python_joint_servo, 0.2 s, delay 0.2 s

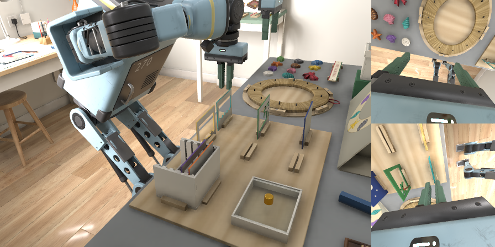R joints 139 32 -95 113 -75 88 -10, 443 -104 136, 0 0 -100, -100 0 0, 12. L joints 150 51 -97 109 -69 98 -122, 469 250 211, 0 0 -100, 0 -100 0, 110. Torso joints 329. Base. Camera 764 -897 474, -44 76 -48, 88 48 -5
right.servo_j([2.429, 0.559, -1.653, 1.976, -1.312, 1.540, -0.170])
right.gripper.move(0.012)
left.servo_j([2.616, 0.888, -1.696, 1.895, -1.204, 1.711, -2.127])
left.gripper.move(0.110)
torso.move(0.329)
base.move(0.000, 0.000, 0.000)

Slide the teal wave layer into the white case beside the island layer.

right.servo_j([2.393, 0.567, -1.674, 2.003, -1.357, 1.512, -0.155])
right.gripper.move(0.026)
